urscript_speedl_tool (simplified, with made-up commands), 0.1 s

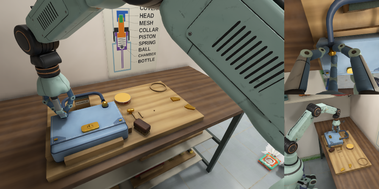R -269 354 400, 0 100 0, 99 0 -16, 16, tips 0 -15 146, 16 2 146, -9 14 145. Base. Camera 462, 2 56 83, 100 -4 0

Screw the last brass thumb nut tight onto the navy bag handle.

speedl(in_tool([0.000, 0.000, 0.000, 0.00, 0.00, 0.00]), a=5)
rq_move(216)
set_thumb([0.000, -0.025, 0.001])
set_index([0.022, 0.016, 0.002])
set_middle([-0.020, 0.010, 0.001])
set_base([0.000, 0.000, 0.00])
